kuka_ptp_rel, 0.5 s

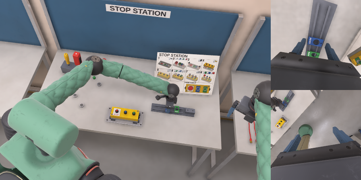R joints 129 75 -97 107 -71 116 -144, 605 -533 648, 0 0 -100, 0 -100 0, 110. L joints 75 10 -99 75 -102 75 6, 817 -138 38, 0 0 -100, 88 47 0, 67. Torso joints 838. Base. Camera 1 -429 1525, 45 31 -84, 59 -80 2

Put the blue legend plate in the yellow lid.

L: PTP_REL {A1 -0.60, A2 -0.51, A3 -0.23, A4 -0.92, A5 -0.34, A6 -0.51, A7 -0.23}
